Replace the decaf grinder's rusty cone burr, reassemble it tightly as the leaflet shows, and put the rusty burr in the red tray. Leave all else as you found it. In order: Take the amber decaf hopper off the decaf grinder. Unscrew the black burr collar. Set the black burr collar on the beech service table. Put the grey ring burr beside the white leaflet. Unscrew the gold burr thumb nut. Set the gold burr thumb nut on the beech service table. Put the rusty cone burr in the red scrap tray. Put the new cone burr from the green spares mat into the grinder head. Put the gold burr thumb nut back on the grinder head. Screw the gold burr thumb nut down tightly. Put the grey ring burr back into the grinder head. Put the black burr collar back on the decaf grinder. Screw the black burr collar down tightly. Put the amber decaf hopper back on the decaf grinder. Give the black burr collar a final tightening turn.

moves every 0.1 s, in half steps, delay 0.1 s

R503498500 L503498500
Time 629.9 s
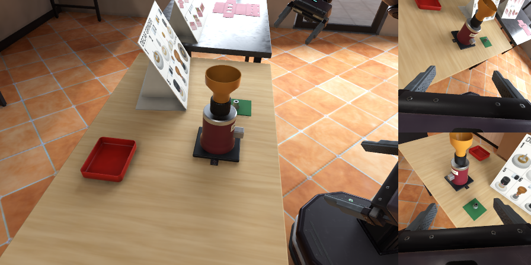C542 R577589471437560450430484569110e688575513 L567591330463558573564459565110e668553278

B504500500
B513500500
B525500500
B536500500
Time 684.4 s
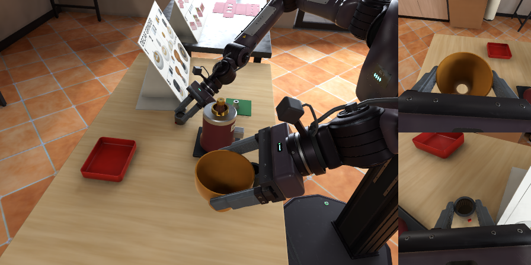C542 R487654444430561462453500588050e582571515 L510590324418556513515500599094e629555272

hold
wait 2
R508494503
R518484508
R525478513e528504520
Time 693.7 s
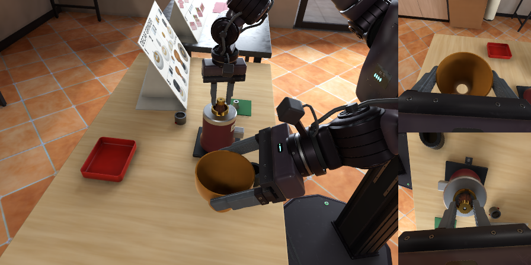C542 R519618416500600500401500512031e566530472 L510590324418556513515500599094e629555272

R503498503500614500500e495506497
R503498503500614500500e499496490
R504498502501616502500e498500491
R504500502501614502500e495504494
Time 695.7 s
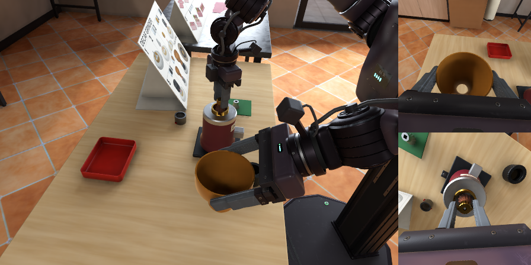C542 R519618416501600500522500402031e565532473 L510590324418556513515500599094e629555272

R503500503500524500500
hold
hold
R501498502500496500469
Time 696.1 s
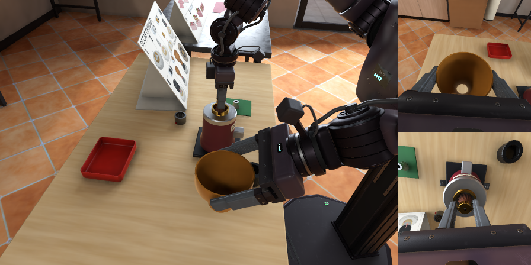C542 R519618416501600500502500400031e564533473 L510590324418556513515500599094e629555272

R501498502500494500500
R503498503500486500500
R503498503500470500500e503492492
R503498503500434500500
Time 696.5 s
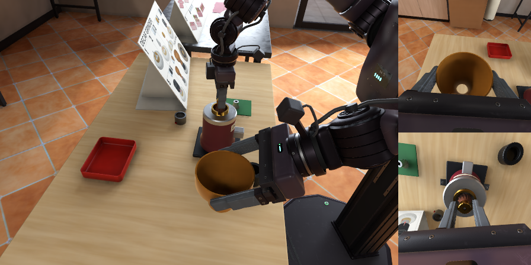C542 R519618415501600500511500401023e565532473 L510590324418556513515500599094e629555272

R503498503498400501500e509480486
R503498503497386500500
R503498503500384500500
R503498503500382500500
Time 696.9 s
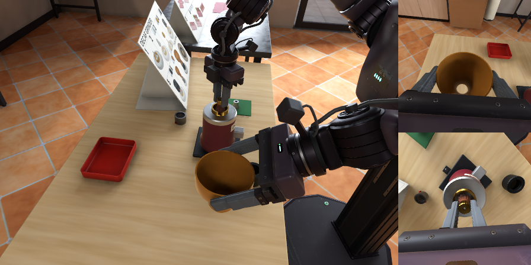C542 R519618415501600500575500434022e567527471 L510590324418556513515500599094e629555272

R503498503500382500500
R503498503500382500500e498500494
R503498503500384500500
R503498503499384498500e498502494
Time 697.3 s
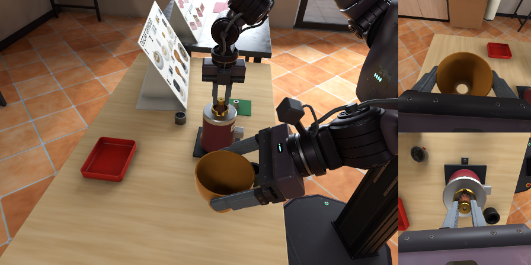C542 R519618415500600500598500518022e568525470 L510590324418556513515500599094e629555272

R503498503499382498500e495508497
R503498503499382498500
R503498503500382500500e498502494
R503498503498382501500e493510498
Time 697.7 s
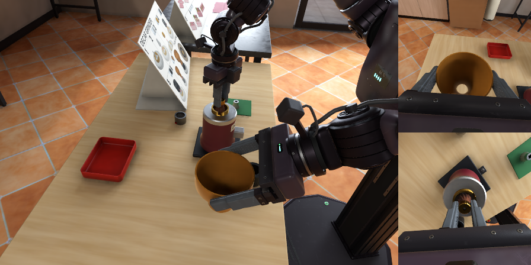C542 R519618415501600500548499588022e568526470 L510590324418556513515500599094e629555272

R503498503500382500500
R503498503500384500500e498502494
R503498503499384498500e493508501
R503498503499382498500
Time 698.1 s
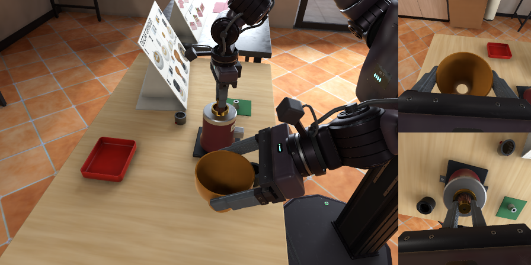C542 R519618415500600501461500592022e568526470 L510590324418556513515500599094e629555272

R503498503497382500500e497502497
R503498503498382501500e494508500
R501498502499382498500e496504495
R503498503499382498500e498502494
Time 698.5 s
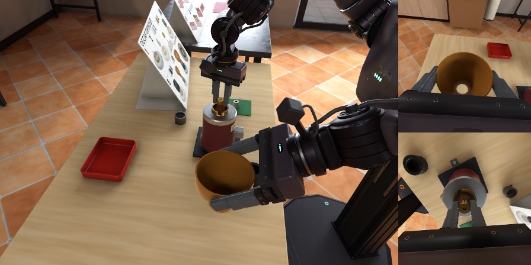C542 R519618416500600501404500527021e568526470 L510590324418556513515500599094e629555272

R503498503499382498500e499502496
R503498503499384498500e496504495
R503498503499392498500
R503498503499432498500
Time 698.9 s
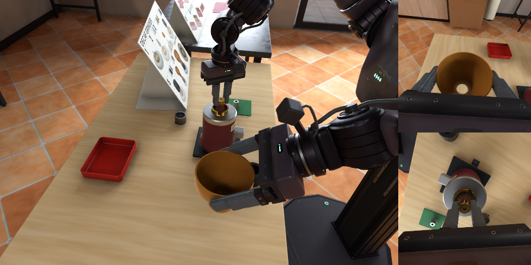C542 R519618416500600500418501443021e569525470 L510590324418556513515500599094e629555272

R503498503500476500500
hold
hold
R503498503500502500510
R503498503500506500500
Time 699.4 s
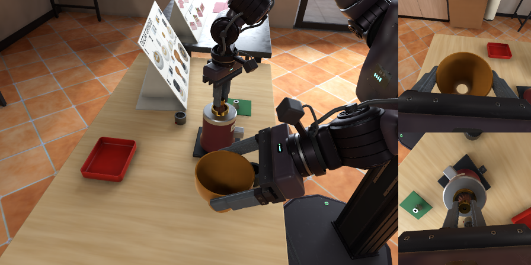C542 R519618416501600500431501427021e569525469 L510590324418556513515500599094e629555272

R503498503500514500500
R503498503500530500500
R501500502500564500500
R501500502500598500500
